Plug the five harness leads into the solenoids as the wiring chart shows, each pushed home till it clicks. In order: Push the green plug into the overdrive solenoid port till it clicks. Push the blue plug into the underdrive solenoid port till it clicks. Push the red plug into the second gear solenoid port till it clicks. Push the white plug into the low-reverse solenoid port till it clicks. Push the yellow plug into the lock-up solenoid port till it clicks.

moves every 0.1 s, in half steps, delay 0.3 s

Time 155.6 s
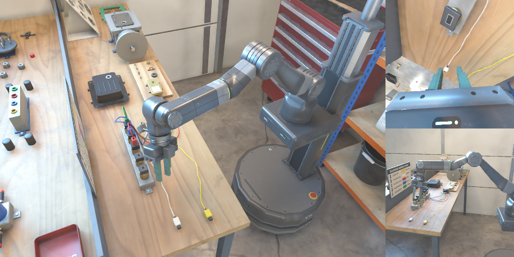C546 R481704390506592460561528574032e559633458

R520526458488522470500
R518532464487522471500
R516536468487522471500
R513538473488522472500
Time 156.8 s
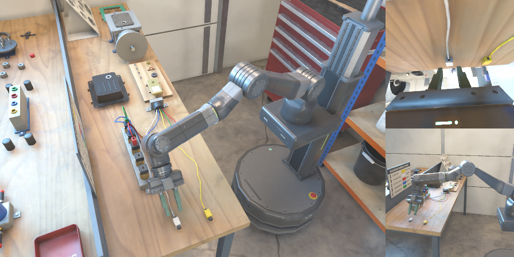C546 R490723370528571435592500540032e550649452

hold
R501498503
hold
hold
R501498503
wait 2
R505504496
R507512488
R508522482
R508526482
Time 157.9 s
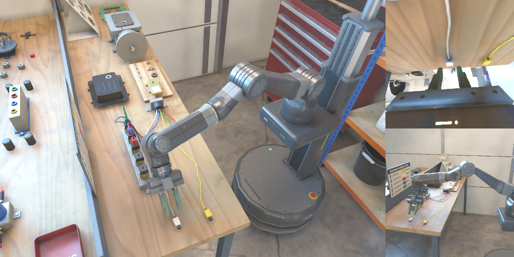C546 R490723370528571435592500540032e550649452

R508522486
R508514491
hold
hold
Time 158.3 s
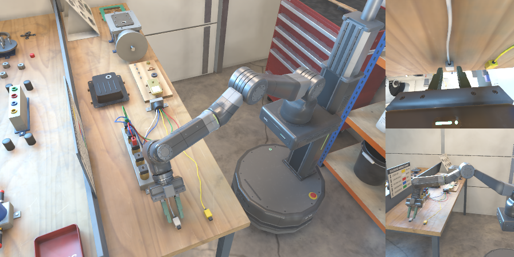C546 R491728366529571436591500540032e550653450

R501498503500500500468
hold
hold
R502498501
hold
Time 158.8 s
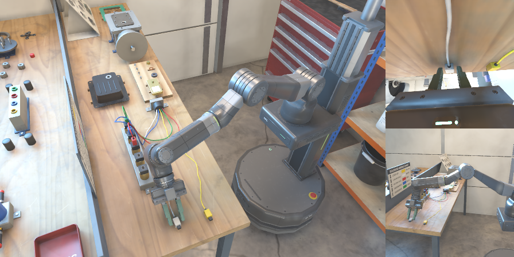C546 R492730365529571436591500540032e550654449

hold
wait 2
R499482506501498503500
R495464513502494508500
R493450517504488516500
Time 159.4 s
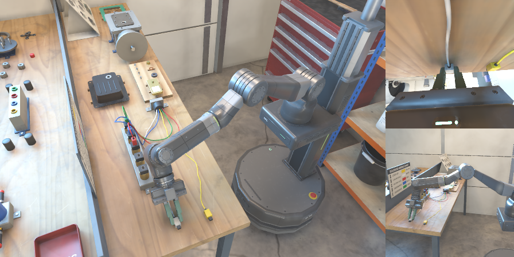C546 R492730365529571436591500540019e550654449

R493446517509482524500
R492442518512480528500
R489442519512478528500
R489446523513478529500
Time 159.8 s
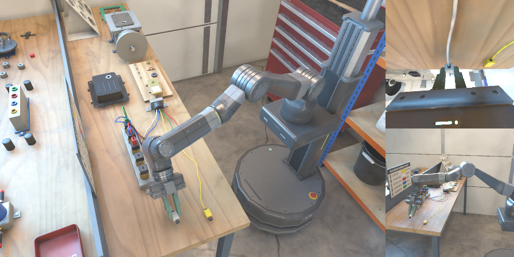C546 R490722367526575439588507546019e552650450

R487450527512478530500
R486452531511478529500
R483458537512480528500
R481464540512480528500
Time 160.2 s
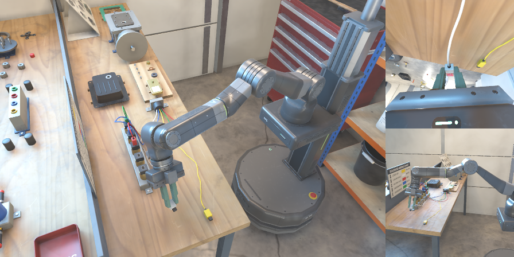C546 R488710372518585451577519561019e556645450

R480468542511478529500
R479472544512478530500
R480476546512478530500
R480480546512480528500
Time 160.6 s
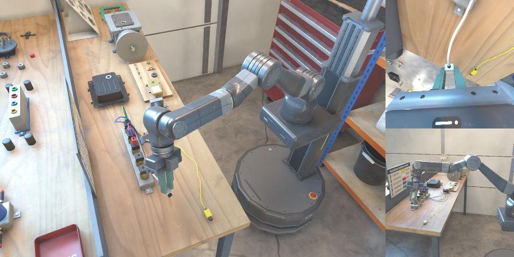C546 R484702380506591460560529575019e559638451

R479482548512480528500
R479486548512478530500
R479488548512478530500
R479490548512480528500
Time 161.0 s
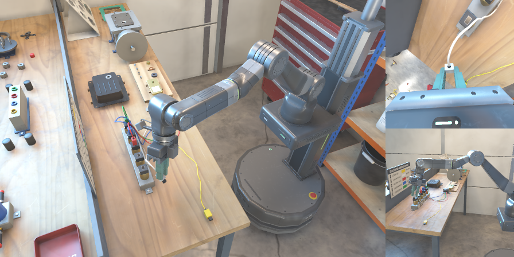C546 R479697389491594468540533586019e563631455

R479492548512480528500
R481492549511478529500
R481492549511478529500
R479494548512480530500
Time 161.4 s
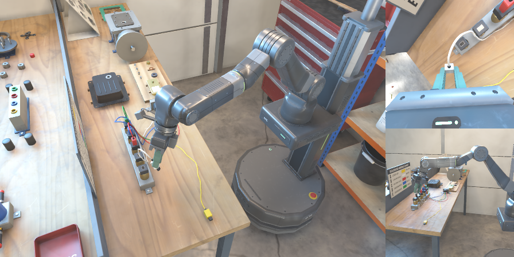C546 R474695400475593474518531593019e567623460

R478498545512480530500
R477502544511478529500
R475506543511478529500
R472512540512480528500
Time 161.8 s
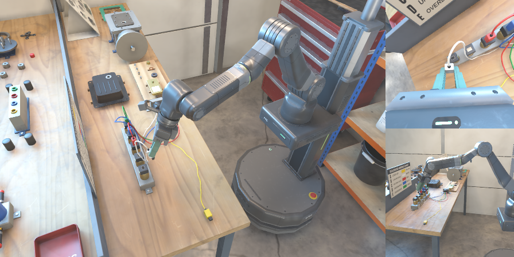C546 R469694410459588477496524597019e571617465

R468518535512480528500
R468526523511480529500
R471532513510482527500
R476530505508486518500
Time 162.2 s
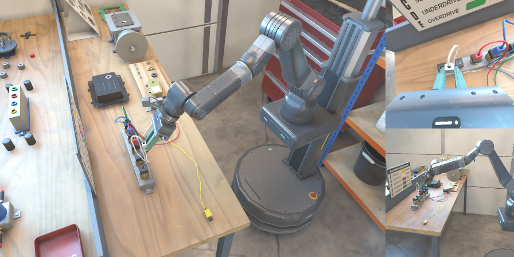C546 R463696418444580476476512596019e573614470

R483524502503492511500
R492512502
R499502502501500503500
hold
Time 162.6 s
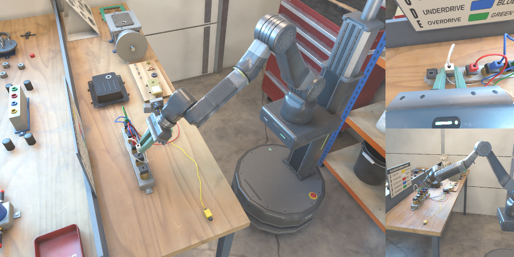C546 R457703421435571474463501593019e569616470

R502498501500500500500
hold
hold
R502502501
